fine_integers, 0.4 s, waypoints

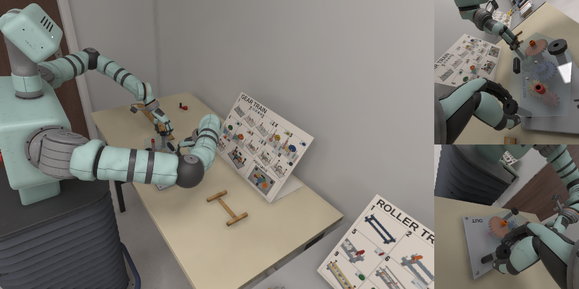R 482 -110 95, 0 0 -100, -53 85 0, 31, tips 12 17 104, 20 61 105, 6 61 105. L 484 104 93, -1 1 -100, -57 82 2, 31, tips 12 -17 104, 20 -60 105, 5 -60 105. Base. Camera 48 -869 807, 50 64 -59, 82 -57 7
48168,-10992,9451,8654,-30187,51,3131,1234,1723,10418,2033,6145,10484,614,6083,10518,48356,10376,9330,9361,-29942,-254,3064,1201,-1716,10436,1984,-6045,10493,504,-6035,10499,0,0,0

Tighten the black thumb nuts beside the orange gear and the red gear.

48355,-10844,9612,18206,-25584,25,2496,1239,2214,10419,2033,5745,10484,512,6115,10520,48467,10364,9423,18838,-25181,73,2557,1251,-2316,10433,1984,-6145,10493,604,-6035,10499,1,9,5
